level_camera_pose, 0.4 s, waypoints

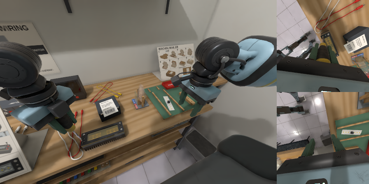R 196 282 248, 0 100 -1, -35 0 93, 55. L -234 278 167, 1 100 0, 32 0 95, 29. Base. Head -21 39. Camera 472, 0 63 78, 100 0 0
R549570312500600499465500593055 L441569292501600500532500595029 B500500500 E500500

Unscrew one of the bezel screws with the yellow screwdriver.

L441570292500600500439500579000
